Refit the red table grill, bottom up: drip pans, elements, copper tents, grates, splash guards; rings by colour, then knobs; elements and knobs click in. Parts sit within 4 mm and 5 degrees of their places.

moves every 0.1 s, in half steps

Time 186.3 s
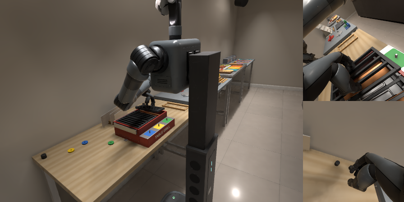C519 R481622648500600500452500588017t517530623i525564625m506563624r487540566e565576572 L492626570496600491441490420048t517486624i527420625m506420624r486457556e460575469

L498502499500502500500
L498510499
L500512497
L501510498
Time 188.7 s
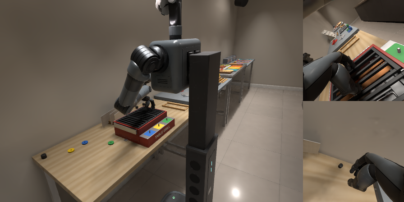C519 R477613638500600501446499584017t517530623i525564625m506563624r487540566e568576572 L492633570499600504440502420054t517489624i527419625m506419625r486457556e461578464

R455494409502480501500 L497460498t500502500i500497500m500497500
R445502409502480501500 L488442493500494500500t500504500i500496500m500497500r500501504
R440504413502480501500 L474438485498488499500t500502500i500499500m500499500r500501505
R432504417502478501500 L450450470498480499500t500499500i500501500m500501500r500501505
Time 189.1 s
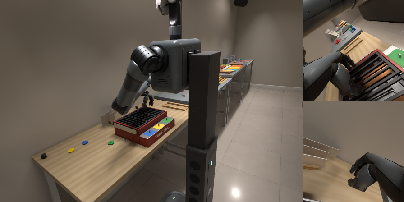C519 R465613619499600503434497576017t517530623i525564625m506563624r487540566e566579567 L488621568499600503445502417059t517492624i527416625m506416624r487458560e458577462

R426504425500478503500 L427464458498472499500t500496500m500503500r500502507
R419506432500478503500 L414480448498466499500t500495500m500502500
R414506438500476503500 L407492444497466500500t500484499i500506500m500507499r500501502
R409504448503476502500 L407496444497466500500t500497500i500501500m500502500r500500501
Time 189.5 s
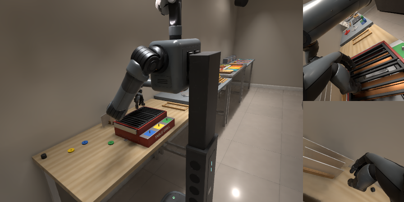C519 R447614605497600503423496563017t517530623i525564625m506563624r487540566e556581566 L469617557499600502467502406044t517482623i527420625m506421624r487460566e454579448

R405504457502478504500e434488508 L406496445498468499500t500503500i500501500m500499500
R403506466500480503500 L408496446498470499500
R401506476500480503500 L409496445497472500500
R398506484502480504500 L409496445499472502500
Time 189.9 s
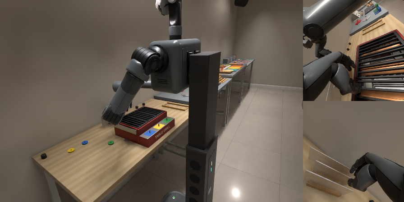C519 R429616599495600504415494552017t517530623i525564625m506563624r487540566e540577567 L452616547500600501486501401051t517487624i527419625m506419624r487460566e452578435

R398510489502480504500 L407496444500474500500
R408522494500482503500 L407496444498476499500
R423534500500486503500 L407496444498478499500
R450544503500492503500 L409496445498478499500
